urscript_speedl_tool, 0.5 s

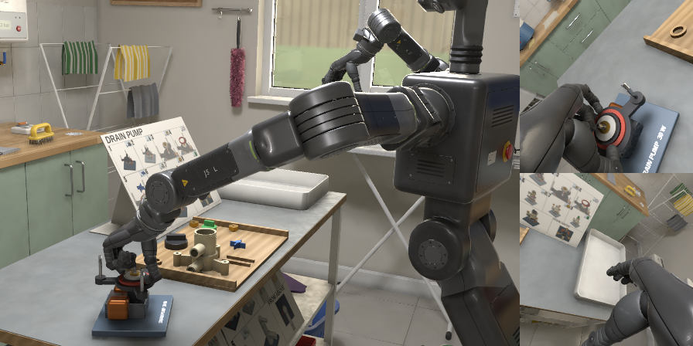R 236 169 1680, 0 100 0, -79 0 61, 96, tips 15 -12 123, 21 106 124, 4 106 125, -13 107 122, -28 104 102. L -215 459 1037, 0 100 -1, 85 0 -53, 33, tips 16 -14 109, 16 -80 109, 6 -44 69, -10 -41 61, -22 -41 55. Base. Camera 539, 1 23 97, 100 -4 0

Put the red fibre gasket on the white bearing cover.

speedl(in_tool([-0.001, 0.000, 0.000, 0.00, 0.00, 0.00]), a=5) # right
rq_move(0) # right
set_thumb([0.000, 0.000, 0.000]) # right
set_index([0.000, 0.000, 0.000]) # right
set_middle([0.000, 0.000, 0.000]) # right
set_ring([0.000, 0.000, 0.000]) # right
set_little([0.000, 0.000, 0.000]) # right
speedl(in_tool([0.000, 0.001, -0.001, 0.00, 0.00, 0.00]), a=5) # left
rq_move(152) # left
set_thumb([-0.004, 0.008, 0.008]) # left
set_index([-0.001, -0.006, 0.008]) # left
set_middle([0.000, 0.000, 0.000]) # left
set_ring([0.000, 0.000, 0.000]) # left
set_little([0.000, 0.000, 0.000]) # left
set_base([0.000, 0.000, 0.000])
